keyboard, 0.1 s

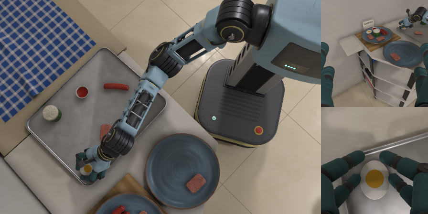R -255 1066 26, -62 70 -36, -50 0 86, 17, tips 19 -20 129, 19 14 128, -19 27 131, -19 -27 131. L 472 766 -62, -94 25 -22, -21 5 98, 112, tips 19 66 131, 19 -66 131, -19 -66 131, -19 66 131. Base. Camera 1104, 0 97 22, 100 0 0

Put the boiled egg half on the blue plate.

R> d1 r9 z9 thumb 0 -7 2 index 0 13 4 middle 0 14 5 ring 0 -14 4
